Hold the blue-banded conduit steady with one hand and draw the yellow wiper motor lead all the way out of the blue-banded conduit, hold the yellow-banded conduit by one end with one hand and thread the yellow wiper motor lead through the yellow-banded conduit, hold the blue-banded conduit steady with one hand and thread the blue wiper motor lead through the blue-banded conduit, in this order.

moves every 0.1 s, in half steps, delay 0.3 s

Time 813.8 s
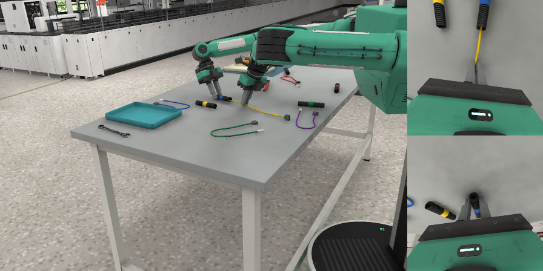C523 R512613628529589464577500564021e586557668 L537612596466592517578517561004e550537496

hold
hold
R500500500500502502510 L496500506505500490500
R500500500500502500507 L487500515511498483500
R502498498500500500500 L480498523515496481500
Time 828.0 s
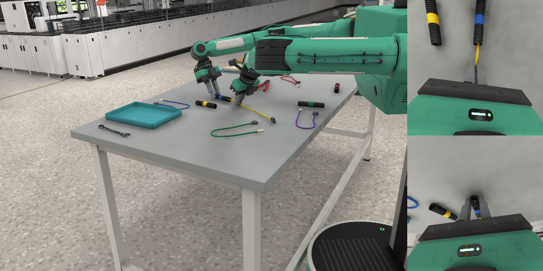C523 R510612630529589464577500563021e585556667 L530614604470586542582500557004e548543490

hold
hold
hold
hold
hold
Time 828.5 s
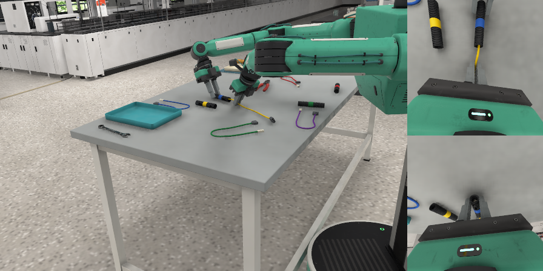C523 R510612630529589465577500563021e585556667 L529614604469584545582500557004e548544489

hold
hold
hold
hold
hold
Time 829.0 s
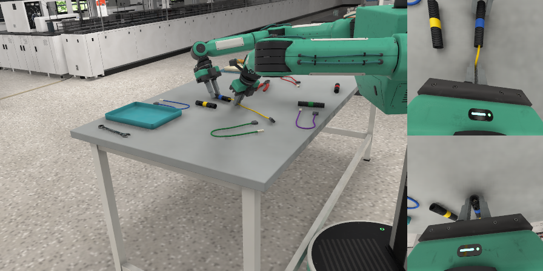C523 R510612630529589464577500563021e585556667 L529614604469584545582500557004e548544489

hold
hold
hold
hold
hold
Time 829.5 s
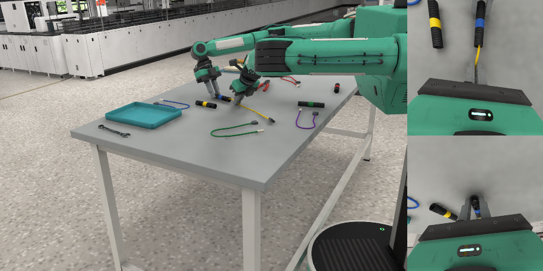C523 R510612630529589464577500563021e585556667 L529614604469584545582500557004e548544489

hold
hold
hold
L509498491
L513498485
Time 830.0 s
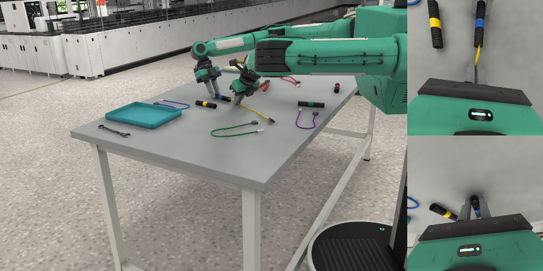C523 R510612630529589464577500563021e585556667 L529614604469584545582500557004e548544489

L515498481
L515498481
hold
hold
hold
